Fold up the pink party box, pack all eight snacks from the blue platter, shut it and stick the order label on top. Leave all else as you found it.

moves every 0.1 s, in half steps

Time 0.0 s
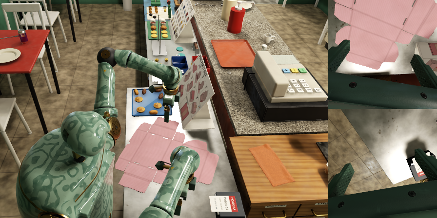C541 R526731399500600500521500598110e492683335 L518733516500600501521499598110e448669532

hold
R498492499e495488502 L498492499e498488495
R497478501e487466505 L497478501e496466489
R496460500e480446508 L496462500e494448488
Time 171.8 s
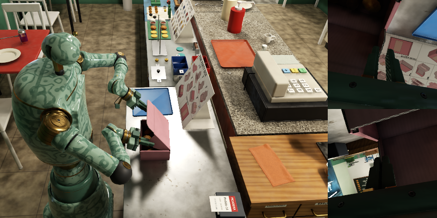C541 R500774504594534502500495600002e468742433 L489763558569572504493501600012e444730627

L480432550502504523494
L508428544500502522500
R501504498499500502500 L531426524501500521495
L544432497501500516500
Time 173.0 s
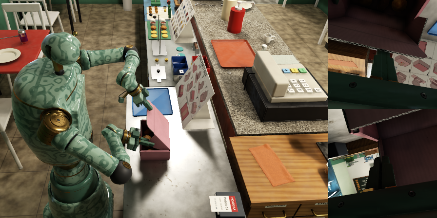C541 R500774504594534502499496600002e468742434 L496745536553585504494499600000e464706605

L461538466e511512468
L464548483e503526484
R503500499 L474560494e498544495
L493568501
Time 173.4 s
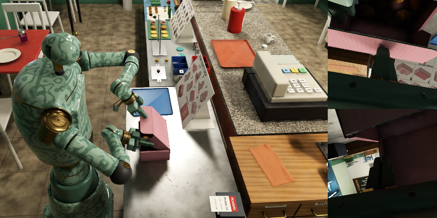C541 R500774504594533503499495600002e468742433 L490756531554584503494500600000e466711600

L513570502
L537558502
L545546504
L509522504
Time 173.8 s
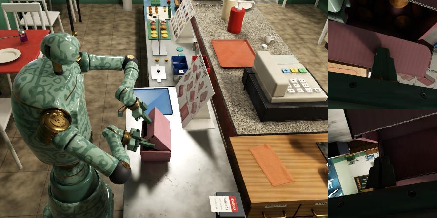C541 R501775503594533500501498600002e468743434 L495764531555584504494500600000e464720601

L469500500
L467486500
hold
hold
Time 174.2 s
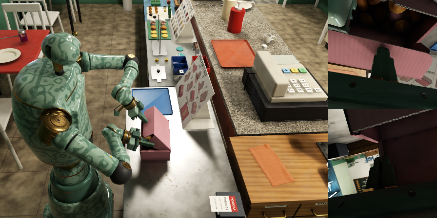C541 R500774503594535501500497600002e468742434 L490763531553584503494500600000e464718601

hold
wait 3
R500496500
hold
hold
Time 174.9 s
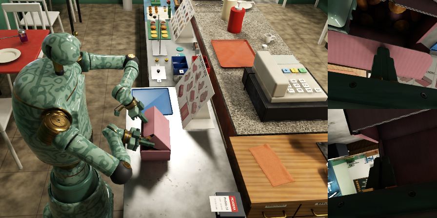C541 R501774503594535501500497600002e468742433 L490763531553585503494500600000e464718601

R499496502501500498516
hold
R498500499
hold
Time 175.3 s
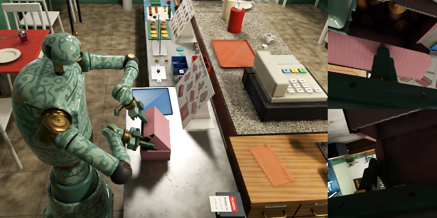C541 R501774503594534502500496600018e468742434 L490763531553585503494500600000e464718601

R484504497499498502500
R447510490495494506500e464542478
R430514475494490508496e443556457
R450512447495492506500e446526432
